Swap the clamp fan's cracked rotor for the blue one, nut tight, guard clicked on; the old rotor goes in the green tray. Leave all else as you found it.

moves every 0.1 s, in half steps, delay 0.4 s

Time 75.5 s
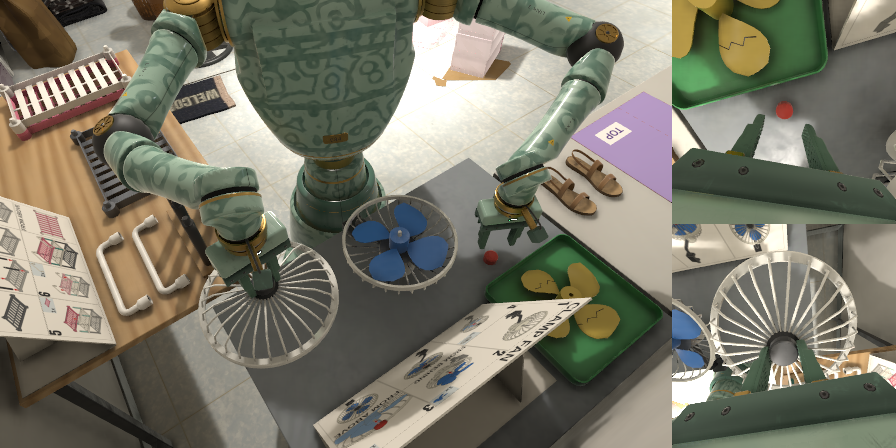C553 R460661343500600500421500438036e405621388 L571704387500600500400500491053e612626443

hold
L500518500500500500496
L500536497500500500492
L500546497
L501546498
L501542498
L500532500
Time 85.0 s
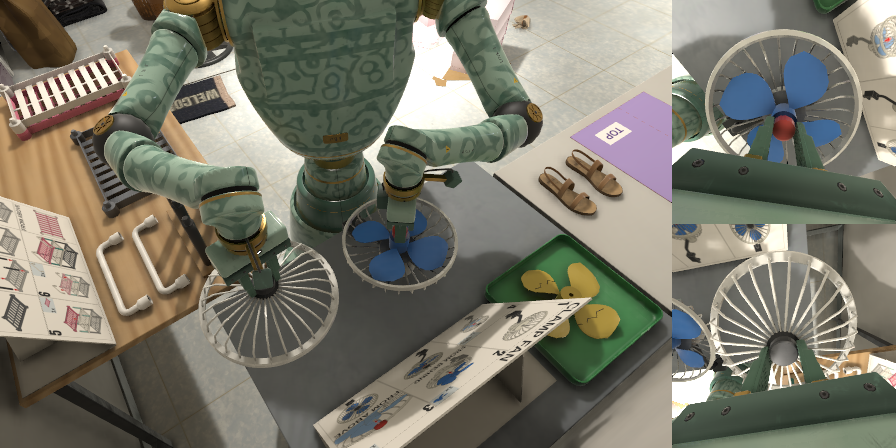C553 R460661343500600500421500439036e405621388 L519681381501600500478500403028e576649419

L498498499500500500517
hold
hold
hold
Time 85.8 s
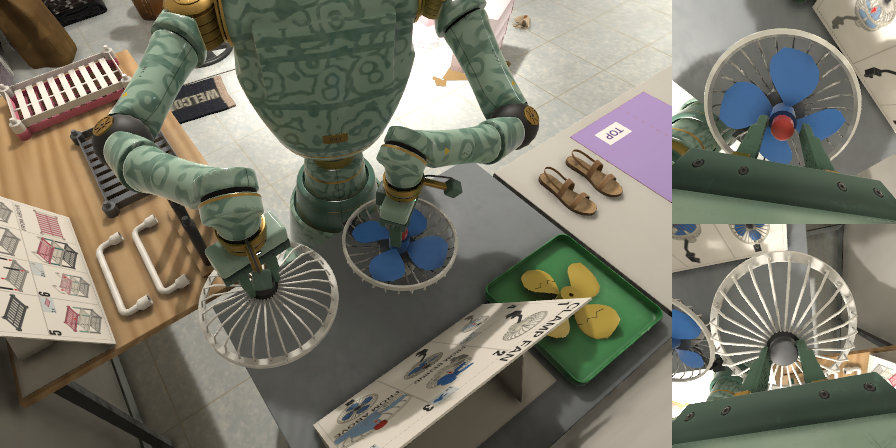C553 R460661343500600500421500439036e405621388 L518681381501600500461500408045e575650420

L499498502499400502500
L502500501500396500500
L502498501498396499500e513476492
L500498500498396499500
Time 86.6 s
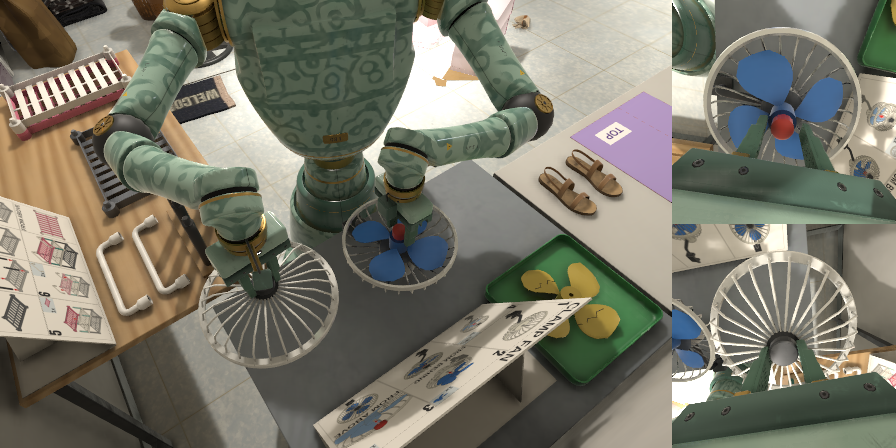C553 R460661343500600500421500438036e405621388 L519681381501600500560500420045e579643417

L500498500499396502500
L500498500499396502500
L499498502500396500500
L499498502500396500500
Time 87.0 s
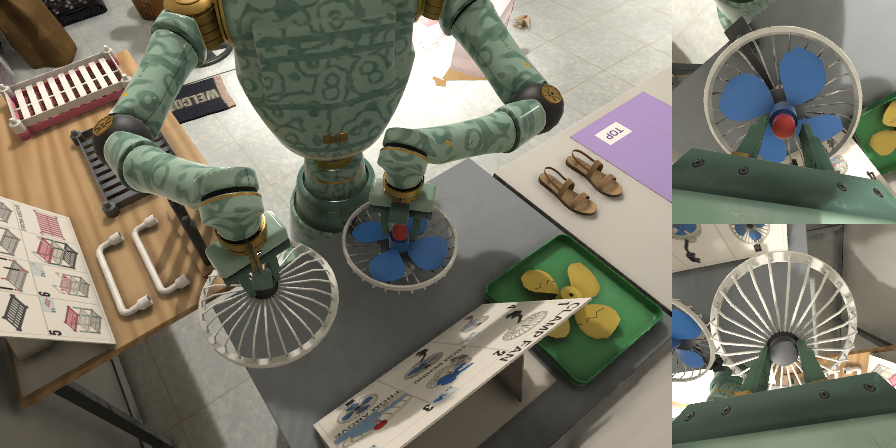C553 R460661343500600500421500438036e405621388 L518682381501600500599499487045e581637416

L502498501500396500500e504480495
L502500501500396500500
L502500501500394500500
L499498502500396500500
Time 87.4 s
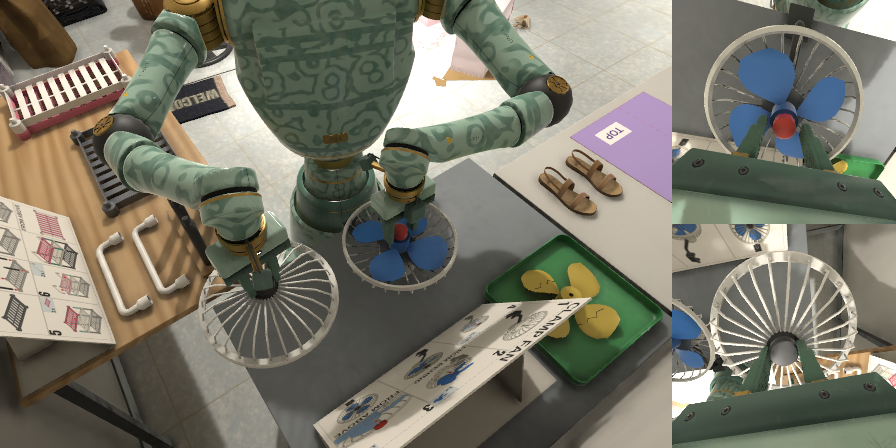C553 R460661343500600500421500438036e405621388 L518681381500600500579500561045e583632414

L499498502501396498500
L499498502501396498500e499480494
L499498502500396500500
L500498503498396499500
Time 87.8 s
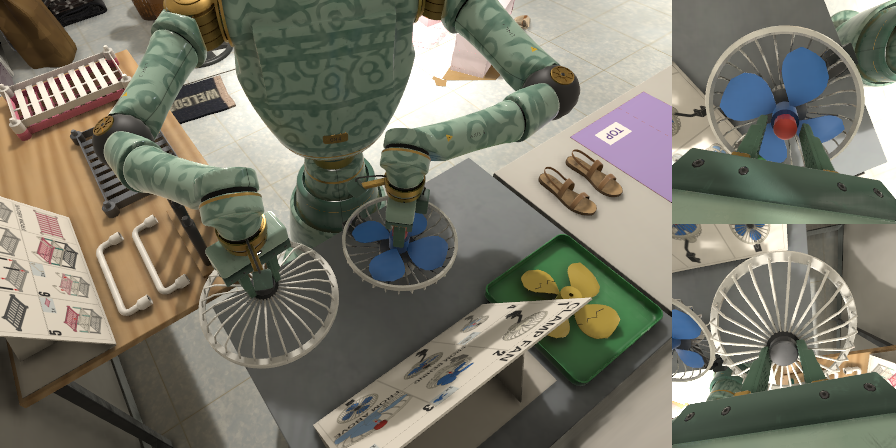C553 R460661343500600500421500438036e405621388 L519682381500600500512500599045e584627413

L502498501498396499500
L499500502500396500500
L500500500500396500500
L500498500500396500500e497484498
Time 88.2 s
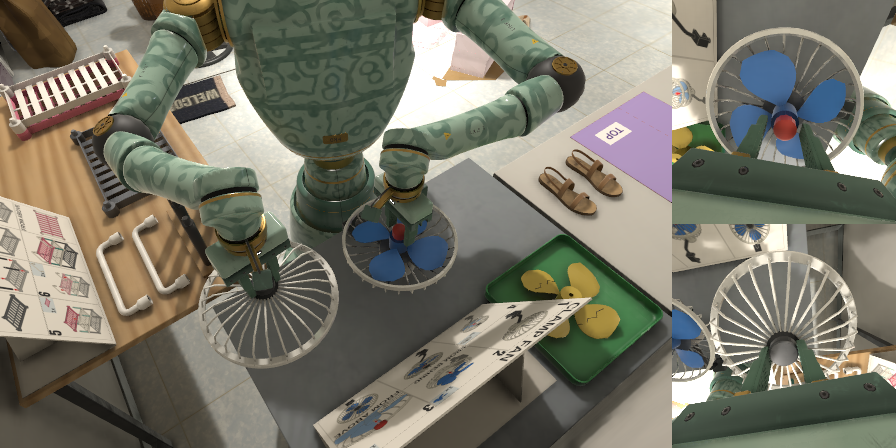C553 R460661343500600500421500438036e405621388 L518682381500600500438500579045e584622412

L499498502500396500500
L499498502498396499500
L499500502498396499500
L499498502499396502500
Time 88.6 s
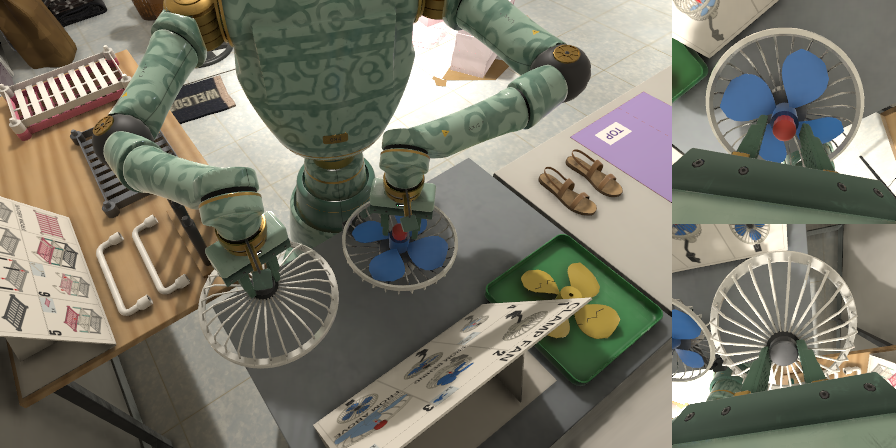C553 R460661343500600500421500438036e405621388 L519682381501600500401501511045e583616411

L502498501499404502500
L502498501500422500500
L499498502500448500500
L499500502500476500500
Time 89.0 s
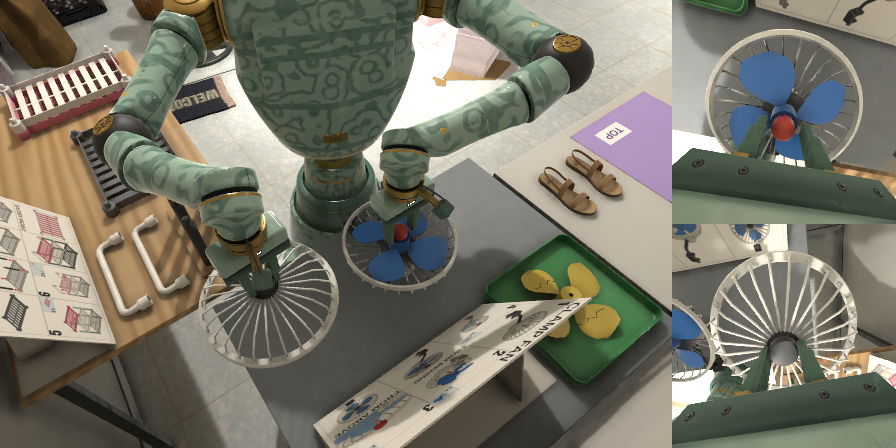C553 R460661343500600500421500439036e405621388 L518682381501600500422501438045e583611410

hold
hold
L500498500500502500460
L500498500498502499460
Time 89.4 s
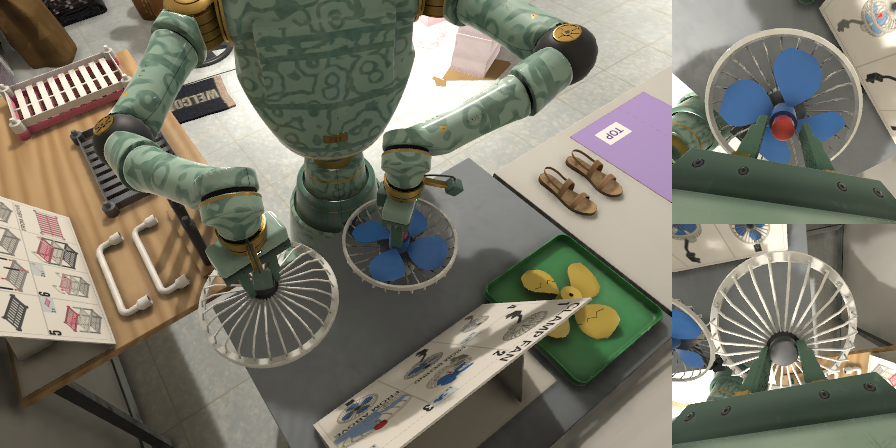C553 R460661343500600500421500438036e405621388 L518682381500600500469500405045e582607410

L500498500498500499460
hold
L500498500500514500500
L500498500500540500500
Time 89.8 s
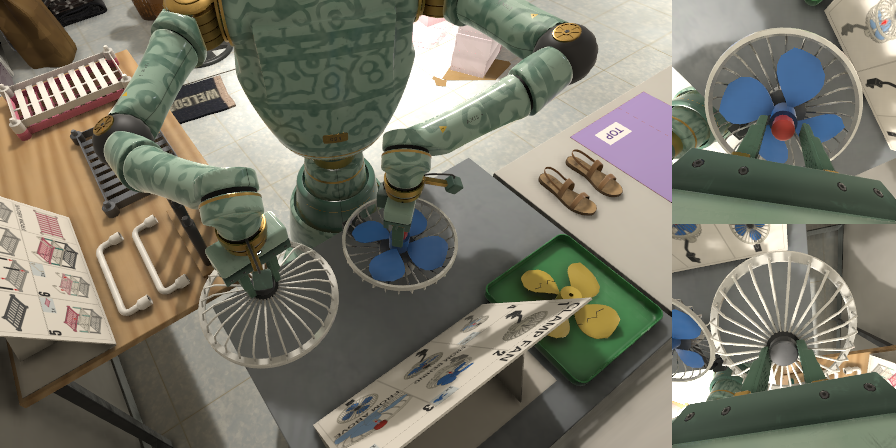C553 R460661343500600500421500438036e405621388 L518682381500600500472500404040e582607410

L500498500500566500500
L500498500500588500500
L500498500500600500500e505530504
L500498500502604501500
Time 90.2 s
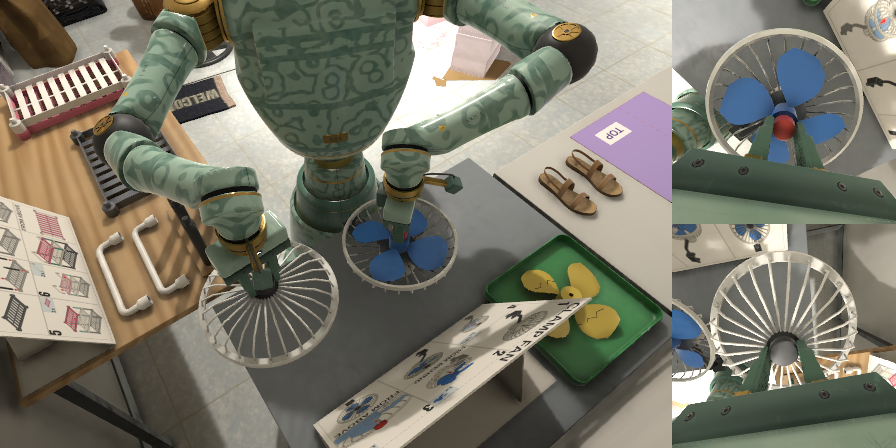C553 R460661343500600500421500438036e405621388 L518682381500600500468500405028e582607410

L500498500502604501500
L500498500502604501500
L500498500500606500500
L500498500500606500500
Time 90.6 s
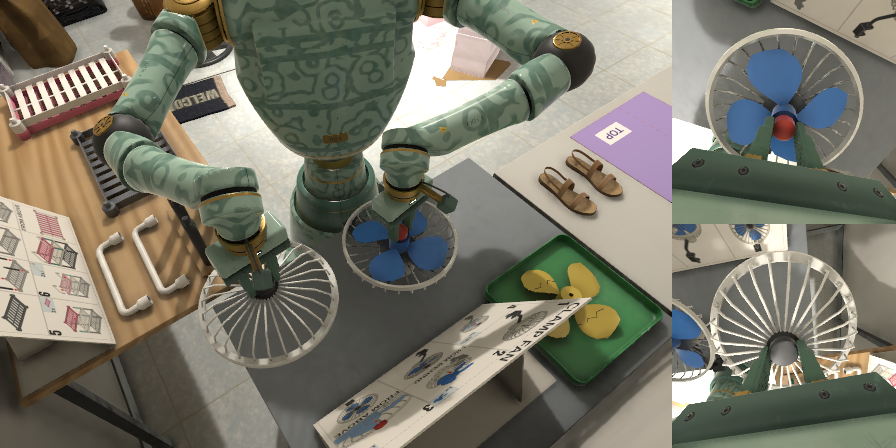C553 R460661343500600500421500439036e405621388 L518682381501600500419500441028e583612411

L502498501500604500500
L503498500500604500500
L503498500502604501500e501528506
L503498500502604501500
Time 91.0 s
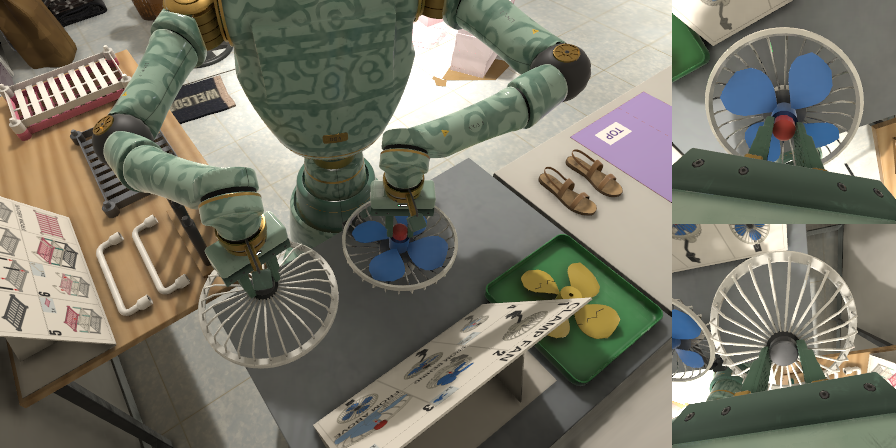C553 R460661343500600500421500439036e405621388 L518682381500600500401500517028e583617411

L503498500502604501500
L503498500500604500500
L503498500500606500500
L503498500500604500500
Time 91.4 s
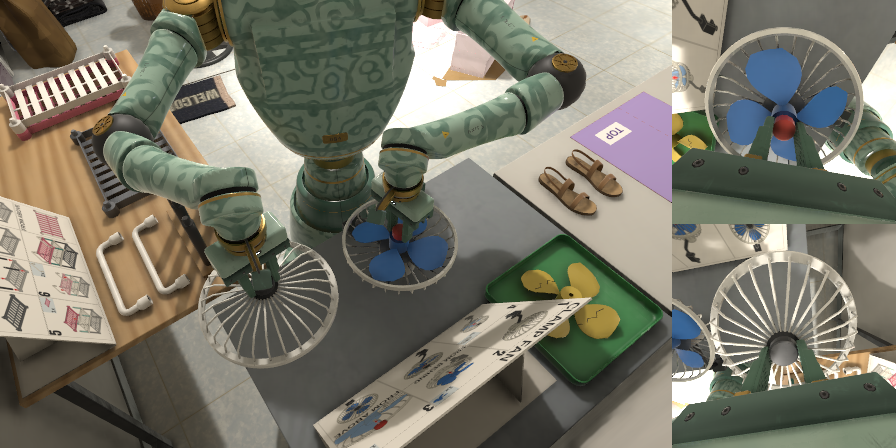C553 R459661343500600500421500439036e405621388 L518682381500600500442500582028e584622412

L504498498502604501500e496528505
L502498497502606501500
L502498497500604500500
L502498497498604499500
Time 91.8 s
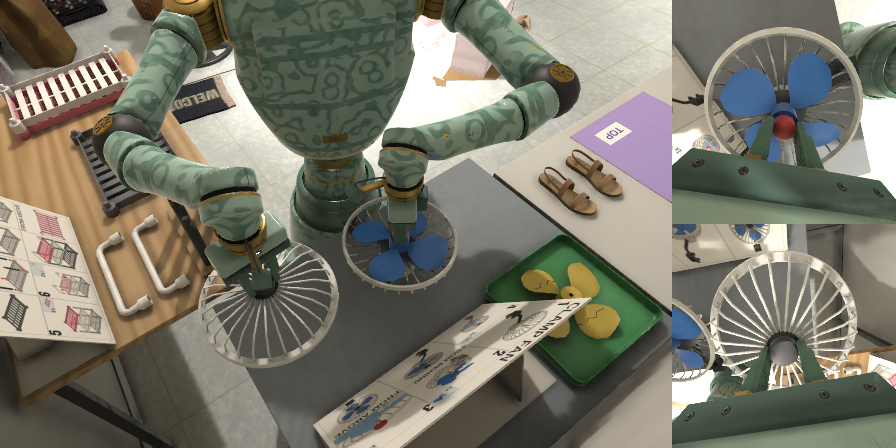C553 R459661343500600500421500438036e405621388 L518682381500600500517500598028e583627413

L502498497500604500500
L502498497500604500500e493526507
L502498497500606500500
L502498497499606502500
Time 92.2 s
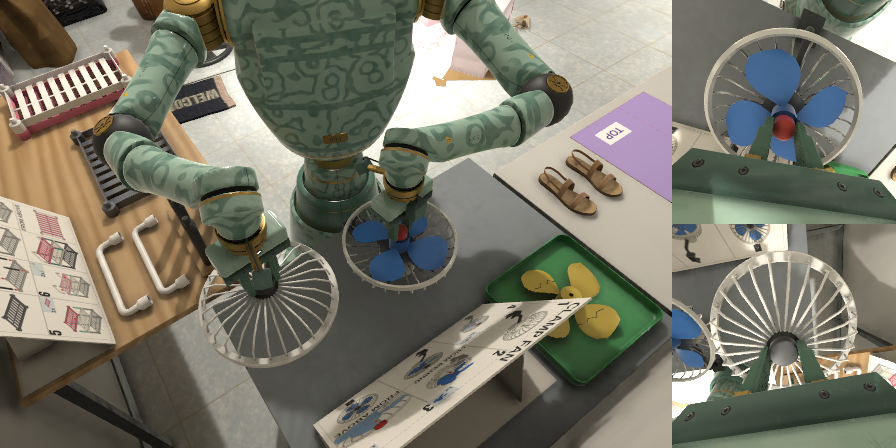C553 R460661343500600500421500438036e405621388 L518682381500600500582500557028e583632415

L501498496499604502500
L501496496499604502500e489528509
L501496496499604502500
L500496497499604502500
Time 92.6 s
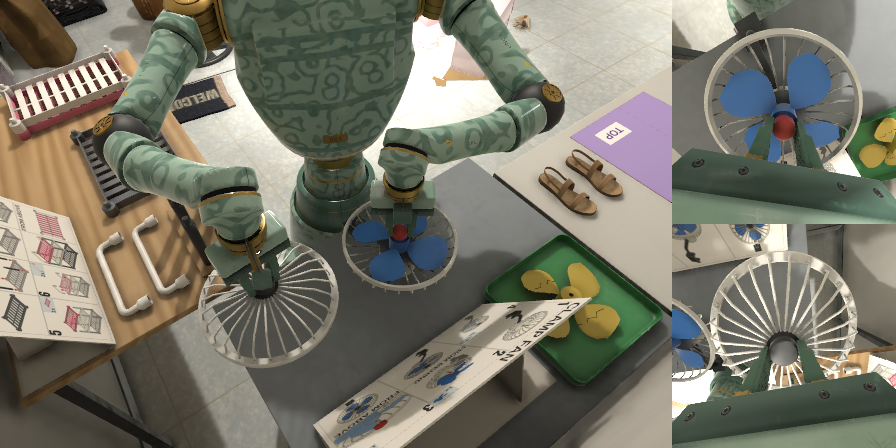C553 R460661343500600500421500438036e405621388 L518682381500600501598500482028e581638416

L500496497499606502500e487528508
L500496497500606500500
L500496497502596501500
L500496497502578501500
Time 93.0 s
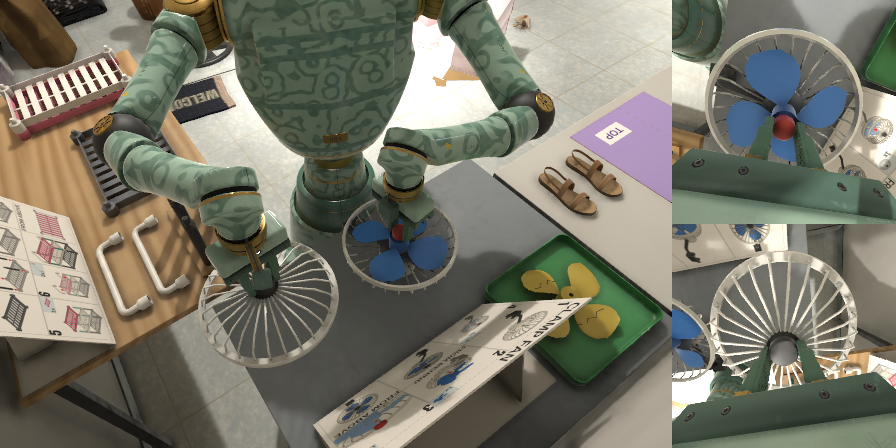C553 R460661343500600500421500438036e405621388 L518682381501600500557500418028e579643418

L500496497500552500500e488516506
L500496497500524500500
hold
hold
